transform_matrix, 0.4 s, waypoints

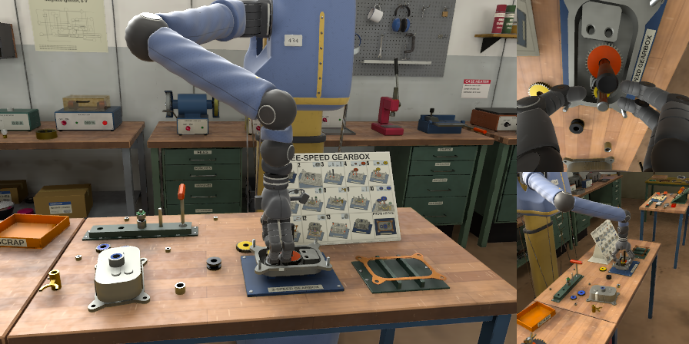R 808 -173 64, 1 0 -100, 99 15 1, 51, tips 0 -38 161, 15 36 162, -15 36 162. Base. Camera 1659 -272 552, -95 6 -31, 6 100 2
matrix: -0.153 0.988 0.010 0.808 0.988 0.153 0.000 -0.173 -0.001 0.010 -1.000 0.064; gripper: 0.051; thumb: 0.000 -0.038 0.161; index: 0.015 0.036 0.162; middle: -0.015 0.036 0.162
base: 0.000 0.000 0.000

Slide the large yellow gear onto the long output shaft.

matrix: -0.179 0.984 0.009 0.806 0.984 0.179 0.002 -0.175 0.000 0.009 -1.000 0.111; gripper: 0.052; thumb: 0.000 -0.038 0.160; middle: -0.015 0.036 0.163
